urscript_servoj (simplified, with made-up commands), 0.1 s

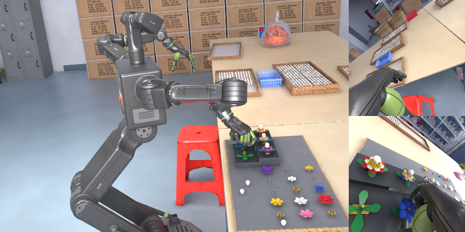R joints 96 37 -119 127 -128 94 -41, 404 -186 43, 0 0 -100, 74 -67 0, 24, tips 16 20 106, 16 73 108, 6 43 69, -10 41 61, -22 40 55. L joints 60 121 -49 124 104 -57 11, 314 457 253, 0 0 -100, -100 0 0, 96, tips 15 12 123, 21 -106 124, 4 -106 125, -13 -107 122, -28 -104 102. Torso joints 346. Base. Camera -153 -1725 815, 17 92 -35, 97 -21 -9
right: servoj([1.6786, 0.6404, -2.0855, 2.2176, -2.2326, 1.6390, -0.7224])
right: rq_move(192)
right: set_thumb([0.016, 0.020, 0.106])
right: set_index([0.016, 0.073, 0.108])
right: set_middle([0.006, 0.043, 0.069])
right: set_ring([-0.010, 0.041, 0.061])
right: set_little([-0.022, 0.040, 0.055])
left: servoj([1.0392, 2.1062, -0.8500, 2.1638, 1.8115, -0.9905, 0.1960])
left: rq_move(0)
left: set_thumb([0.015, 0.012, 0.123])
left: set_index([0.021, -0.106, 0.124])
left: set_middle([0.004, -0.106, 0.125])
left: set_ring([-0.013, -0.107, 0.122])
left: set_little([-0.028, -0.104, 0.102])
set_torso([0.346])
set_base([0.000, 0.000, 0.0000])

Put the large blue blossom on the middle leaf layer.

right: servoj([1.6729, 0.6383, -2.0893, 2.2150, -2.2395, 1.6368, -0.7182])
right: rq_move(199)
right: set_thumb([0.016, 0.022, 0.106])
right: set_index([0.016, 0.071, 0.107])
right: set_little([-0.021, 0.040, 0.056])
set_base([0.000, 0.000, -0.0001])
